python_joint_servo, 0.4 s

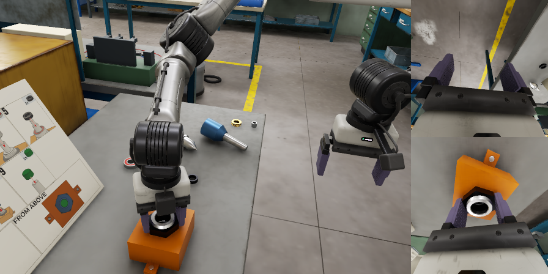R joints 38 32 -42 59 47 -79 -17, 574 -370 870, 0 0 -100, -50 87 0, 56. L joints 46 9 -70 90 46 -98 70, 447 -35 968, 0 0 -100, 0 -100 0, 94. Torso joints 511. Camera 960 -215 1319, -83 -17 -53, -23 97 4
right.servo_j([0.665, 0.560, -0.730, 1.032, 0.825, -1.385, -0.304])
right.gripper.move(0.056)
left.servo_j([0.802, 0.157, -1.230, 1.577, 0.806, -1.713, 1.228])
left.gripper.move(0.094)
torso.move(0.511)

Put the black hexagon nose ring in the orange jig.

right.servo_j([0.664, 0.550, -0.732, 1.009, 0.821, -1.366, -0.313])
right.gripper.move(0.071)
